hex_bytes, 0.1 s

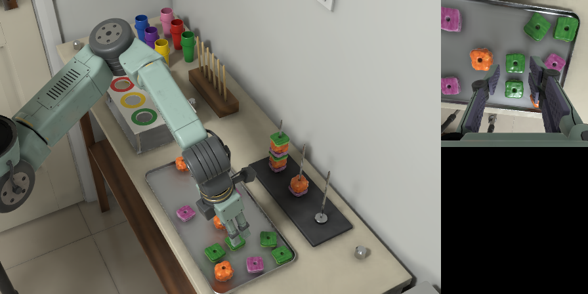R 17 982 756, 20 97 14, 58 0 -82, 44. Base. Camera 1049, 0 70 71, 100 1 0

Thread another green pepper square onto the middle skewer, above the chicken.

7E380087D800800800A2D800800800
